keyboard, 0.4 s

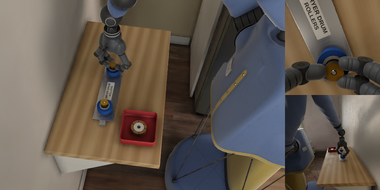R -66 919 802, 0 100 0, -84 0 54, 16, tips 0 -21 157, 15 18 158, -15 18 158. Base. Camera 968, 5 81 58, 100 -6 0

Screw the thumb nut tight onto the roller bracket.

> a1 s1 e41 x16 thumb 0 5 -3 index 0 -5 -1 middle 0 -5 -1
